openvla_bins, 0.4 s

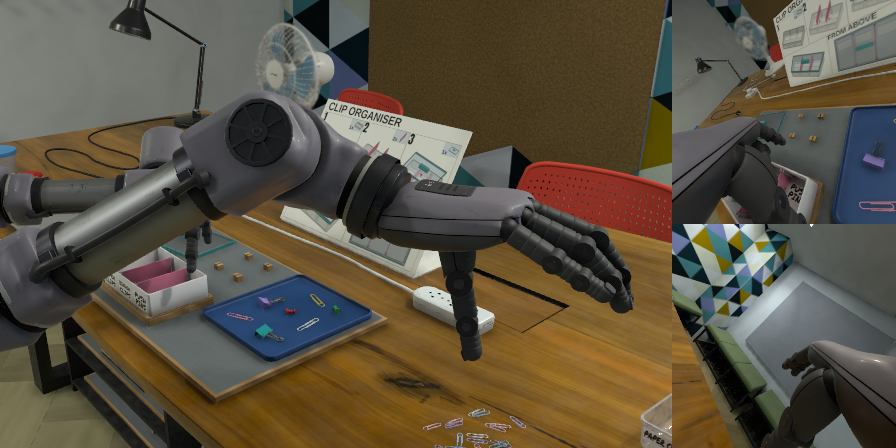R 152 69 520, 49 87 5, 81 -44 -39, 96, tips 15 -12 123, 26 105 124, 5 106 125, -16 106 122, -40 102 103. L -236 45 1179, -1 93 37, 4 37 -93, 71, tips 15 12 123, 26 -105 124, 5 -43 75, -11 -40 66, -27 -38 60. Base. Camera 589, 0 -93 -37

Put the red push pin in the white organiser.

128 128 128 128 128 128 255 128 128 128 128 128 128 128 128 128 128 128 128 128 128 128 128 128 128 128 128 128 189 128 128 128 128 128 128 128 128 128 128 128 128 128 128 128 96 156 103
